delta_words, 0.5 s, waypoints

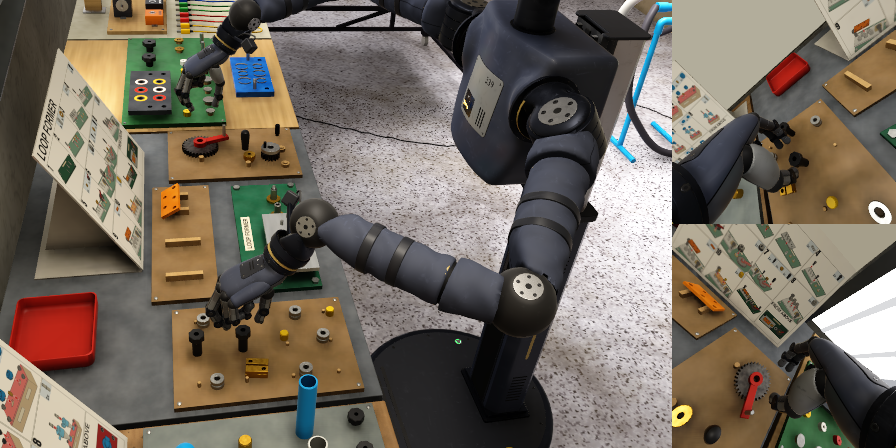R -246 778 1456, 0 100 0, -93 0 -36, 42, tips 15 18 124, 24 75 125, 6 75 125, -10 40 66, -21 39 60. L -88 816 814, 0 100 0, 98 0 20, 37, tips 15 -21 125, 23 -73 126, 6 -73 125, -10 -40 66, -22 -39 59. Base. Camera 890, 5 60 80, 100 -8 0

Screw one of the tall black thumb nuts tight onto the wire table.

R right 0 close 1i500500500m500500500r500500499l500500500 L down 28 open 1t500501500i500500500m500500500r500500500l501500500 B500500500
